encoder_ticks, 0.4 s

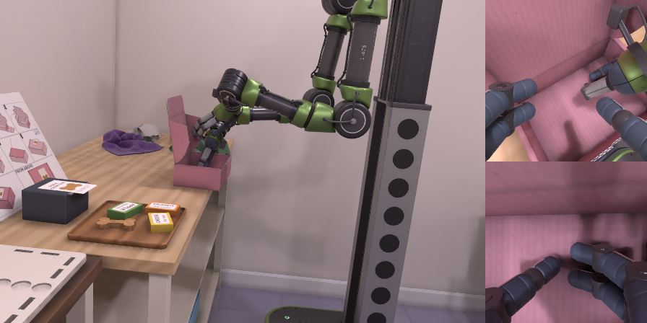R joints -12 1 84 54 -64 78, 524 -23 20, 34 22 -91, 5 -97 -22, 7, tips 0 -14 146, 12 12 147, -12 8 142. L joints -2 -7 113 54 -98 47, 491 68 169, 56 -40 -72, -64 -77 -6, 52, tips 0 35 145, 12 -33 147, -12 -34 147. Torso joints 747. Base. Camera 310 1495 414, 4 -97 -22, -99 -6 8
1912,2055,3008,2668,1320,2933,7,0,-14,146,12,12,147,-12,8,142,2029,1973,3338,2662,938,2580,52,0,35,145,12,-33,147,-12,-34,147,747,0,0,2048

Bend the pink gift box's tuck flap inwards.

1913,2056,2983,2674,1331,2911,27,0,-13,145,12,13,147,-12,49,152,1887,2030,3456,2240,832,2421,52,0,35,145,12,-34,147,-12,-35,147,746,0,0,2048
